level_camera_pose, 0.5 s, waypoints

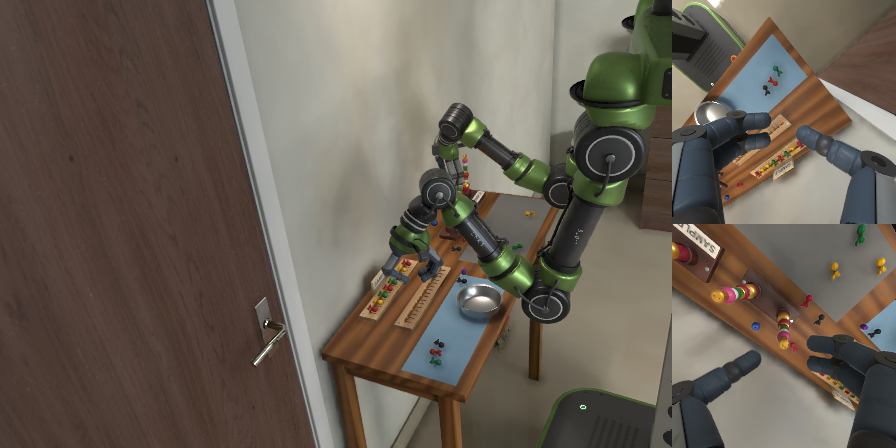R 216 891 1659, 0 100 -1, 26 0 -97, 44, tips 0 -31 129, 12 30 131, -12 30 130. L 55 849 1129, 1 100 0, -98 1 -19, 24, tips 0 21 130, 12 -21 130, -12 -20 131. Base. Camera 1880, -8 51 86, 99 15 0
R554723665500600499526500403044t500500500i500500500m500500500 L514712532501600500402501481024t500500500i500500500m500500500 B500500500

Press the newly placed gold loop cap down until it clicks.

L501713503500600500410500456024
